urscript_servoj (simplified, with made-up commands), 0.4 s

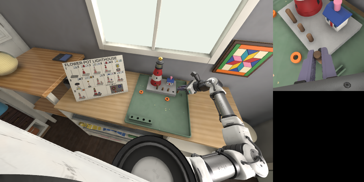R joints 69 71 -86 82 -72 66 -61, 821 -121 108, 30 63 -72, 91 -42 0, 12. Torso joints 670. Base. Camera 242 24 696, 60 20 -78, 32 -95 0
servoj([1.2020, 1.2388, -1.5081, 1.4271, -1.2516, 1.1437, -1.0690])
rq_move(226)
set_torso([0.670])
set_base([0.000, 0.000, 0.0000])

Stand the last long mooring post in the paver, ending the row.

servoj([1.1410, 1.2336, -1.5197, 1.4101, -1.2717, 1.1072, -1.0319])
rq_move(255)
set_base([0.000, 0.000, 0.0001])
